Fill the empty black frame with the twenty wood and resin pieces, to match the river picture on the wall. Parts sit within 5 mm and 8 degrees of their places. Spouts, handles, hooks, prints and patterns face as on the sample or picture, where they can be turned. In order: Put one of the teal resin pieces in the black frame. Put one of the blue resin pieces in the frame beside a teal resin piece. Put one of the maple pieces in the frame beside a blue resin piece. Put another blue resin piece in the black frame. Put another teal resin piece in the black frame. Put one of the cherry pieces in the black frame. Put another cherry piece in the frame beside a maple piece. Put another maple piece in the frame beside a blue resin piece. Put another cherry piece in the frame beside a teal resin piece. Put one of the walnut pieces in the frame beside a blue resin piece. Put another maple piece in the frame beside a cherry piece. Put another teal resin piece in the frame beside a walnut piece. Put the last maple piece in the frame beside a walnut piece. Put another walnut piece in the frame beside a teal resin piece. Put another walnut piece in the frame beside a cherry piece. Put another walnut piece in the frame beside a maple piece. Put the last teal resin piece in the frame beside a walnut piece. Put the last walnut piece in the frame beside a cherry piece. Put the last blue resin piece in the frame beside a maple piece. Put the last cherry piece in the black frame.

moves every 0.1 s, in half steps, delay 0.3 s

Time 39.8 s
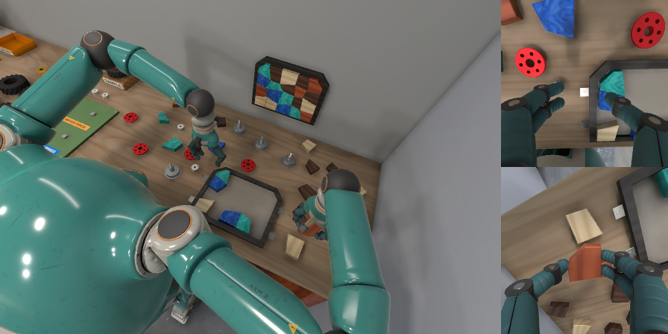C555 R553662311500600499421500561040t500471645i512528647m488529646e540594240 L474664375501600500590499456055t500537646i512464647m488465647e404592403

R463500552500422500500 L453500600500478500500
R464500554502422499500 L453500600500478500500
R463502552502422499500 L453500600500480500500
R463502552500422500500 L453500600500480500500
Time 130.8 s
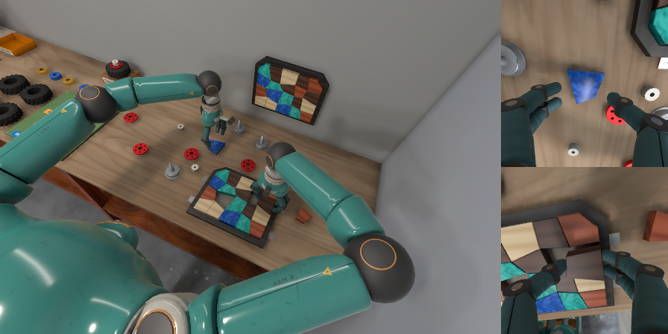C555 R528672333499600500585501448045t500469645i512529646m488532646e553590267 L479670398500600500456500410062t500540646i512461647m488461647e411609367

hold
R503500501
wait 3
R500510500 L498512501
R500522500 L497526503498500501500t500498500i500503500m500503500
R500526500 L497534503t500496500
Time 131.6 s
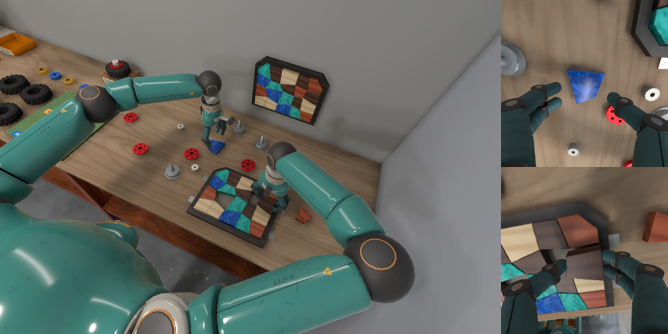C555 R528672333499600500585501448045t500469645i512529646m488532646e553590267 L479670398500600500456500410062t500540646i512461647m488461647e411609367

R500520500e497498508 L498532501t500498500
R500510500e496494506 L499528498t500496500i500503500m500503500
Re499500503 L500522500t500496500i500504500m500504500
L500512500t500495500i500505500m500505500
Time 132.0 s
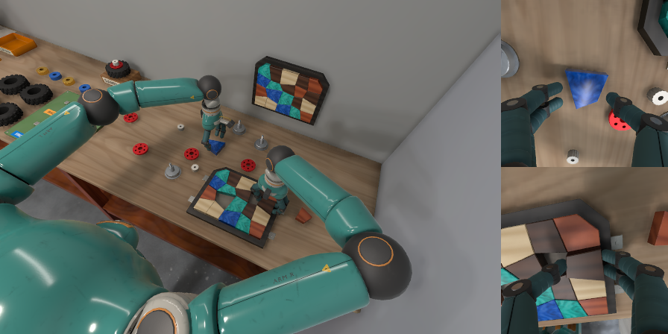C555 R528676333499600500585501448045t500469645i512529646m488532646e553591268 L478676399500600499456499410057t500537646i512463647m488463647e411613368

L500504500t500495500i500505500m500505500
L502500499t500495500i500505500m500505500
Lt500500499i500501500m500505500
Lt500501500m500505500
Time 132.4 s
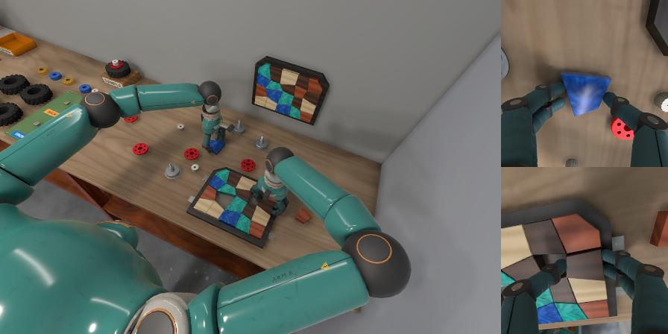C555 R528677333499600500585501448045t500469645i512529646m488532646e553591268 L478679399500600499456499410049t500533646i512467647m488467647e411614368

Lm500505500
Lm500505500
Lm500505500
Rt500508498i500494499m500492498 L500498500m500501500
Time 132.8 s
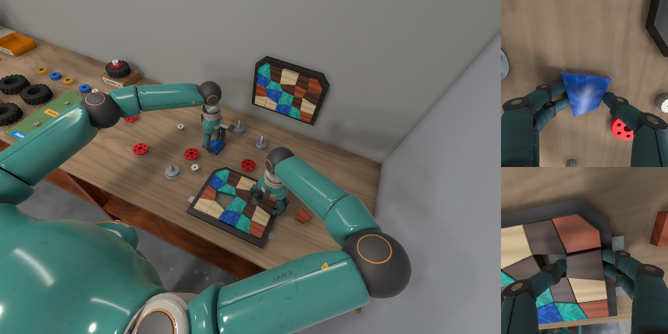C555 R528676333499600500585501448045t500469645i512529646m488532646e553591268 L478679399500600499456499410046t500534646i512467647m488473647e411615368

R500502500t500503500i500498500m500497500 L500488500t500494499i500504499m500503499
Rt500499500i500501500m500501500 L500474500t500490498i500507499m500506498
R500500500t500498500i500502500m500502500 L501452493t500487497i500509498m500508497
R500496500t500497500i500504500m500504500 L505438481
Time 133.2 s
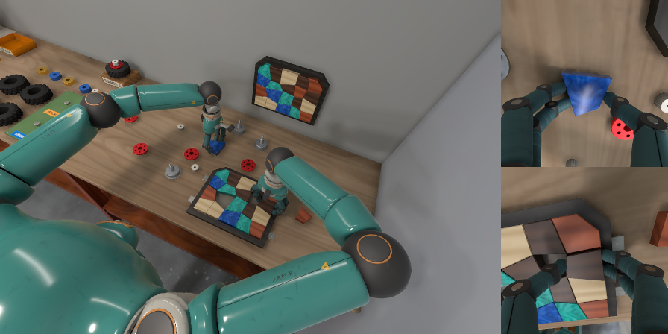C555 R528677333499600500585501448046t500468645i512529647m488532646e553591268 L478679399500600499456499410045t500534646i512468647m488475647e411614368

R500486500t500497500 L509436455500502500500t500488497i500509498m500509497
R502476499500498500500t500500499i500502500m500499500 L513444427m500509498e488454498
R506462498500482500500t500501500 L518464408500502500500
R512452497500462500500t500501500 L519482401500502500500
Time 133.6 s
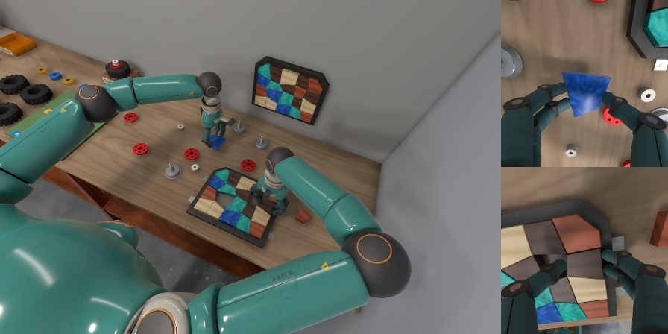C555 R528675333499600500585501448052t500465645i512533647m488535647e553591268 L479667394500600499455499411042t500532645i512469646m488475646e410607368

R531460491499444498500 L519496396498502501500
R549468488499434498500 L522498397498504501500
R563482484500430500500 L522500397
R567492483500426500500 L520502398
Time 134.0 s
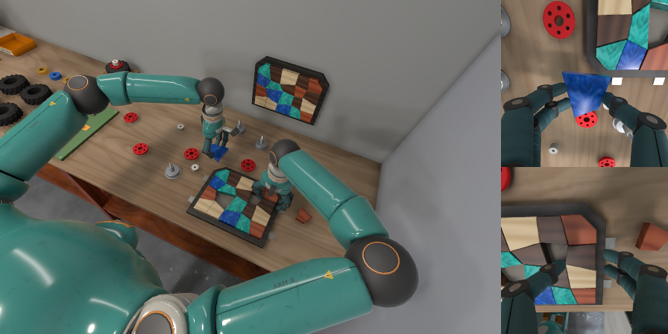C555 R532667332500600500596500471051t500466645i512533647m488534647e554589264 L483661373500600500454500411042t500532645i512469646m488475646e409601367

R567498483501426497500 L519506401500502500500
R565500484501426497500e504504474 L519514410
R563504484499430498500 L513526432498502501500
R557506487500434500500 L507538456498502501500
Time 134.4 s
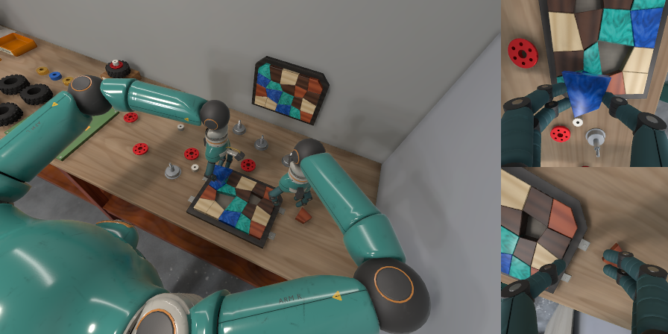C555 R546664329500600500597500525051t500466645i512533647m488534647e556591256 L488662351500600500452500412042t500532645i512469646m488475646e415600363

R541516489500444500500 L504536479
R526524494502456499500 L502526495
R514524496501474497500 L500514500
R504520500499490498500
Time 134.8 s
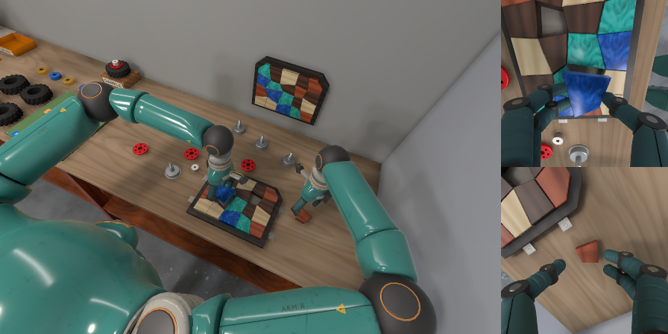C555 R557666325499600500574501567051t500466645i512533647m488534647e557593253 L490669340499600500451499413042t500532645i512469646m488475646e419603361

R498512501500498500500 L500500500
hold
R500500500
hold
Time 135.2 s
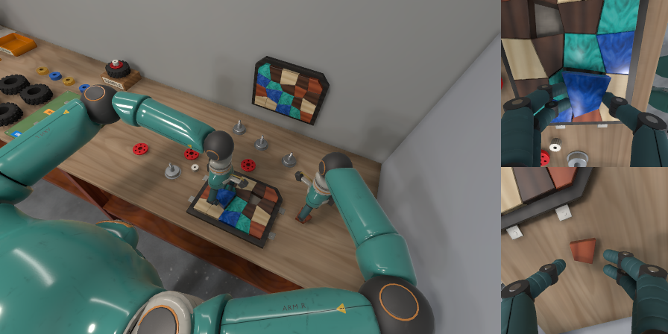C555 R559670325500600500566500575051t500466645i512533647m488534647e557594253 L490671340499600500451499413042t500532645i512469646m488475646e419604361

R500502500 L500500500499502498500
R500512500 L501504502497502488500
R497524499t500503500i500498500m500497500 L501510502494502481500
R498532501i500497500 L499514503496502486500
R498532501t500502500i500498500 L501514502
